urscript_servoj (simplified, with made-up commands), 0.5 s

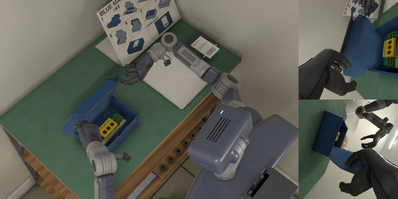R joints 44 66 -59 52 125 -83 -158, 633 -195 152, 72 61 -34, -64 77 1, 44, tips 15 17 124, 24 76 125, 6 77 125, -10 40 66, -22 39 60. L joints 33 47 -43 121 31 -87 -15, 518 132 205, 53 13 -84, -65 70 -30, 40, tips 16 -21 124, 21 -75 125, 4 -77 125, -13 -77 121, -27 -79 109. Torso joints 499. Base. Camera -93 506 1604, 33 -40 -85, -75 -66 2
right: servoj([0.7715, 1.1558, -1.0252, 0.9021, 2.1891, -1.4432, -2.7620])
right: rq_move(137)
right: set_thumb([0.015, 0.017, 0.124])
right: set_index([0.024, 0.076, 0.125])
right: set_middle([0.006, 0.077, 0.125])
right: set_ring([-0.010, 0.040, 0.066])
right: set_little([-0.022, 0.039, 0.060])
left: servoj([0.5767, 0.8127, -0.7435, 2.1086, 0.5473, -1.5209, -0.2536])
left: rq_move(150)
left: set_thumb([0.016, -0.021, 0.124])
left: set_index([0.021, -0.075, 0.125])
left: set_middle([0.004, -0.077, 0.125])
left: set_ring([-0.013, -0.077, 0.121])
left: set_little([-0.027, -0.079, 0.109])
set_torso([0.499])
set_base([0.000, 0.000, 0.0000])

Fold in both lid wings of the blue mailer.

right: servoj([0.7709, 1.1560, -1.0254, 0.9010, 2.1890, -1.4433, -2.7623])
right: rq_move(138)
right: set_index([0.024, 0.076, 0.126])
right: set_middle([0.006, 0.076, 0.125])
right: set_ring([-0.011, 0.040, 0.066])
right: set_little([-0.021, 0.039, 0.060])
left: servoj([0.8060, 0.7033, -0.7455, 1.8837, 1.1063, -1.1917, -1.2168])
left: rq_move(139)
left: set_thumb([0.015, -0.017, 0.124])
left: set_index([0.021, -0.077, 0.125])
left: set_middle([0.004, -0.076, 0.125])
set_base([0.000, 0.000, 0.0005])
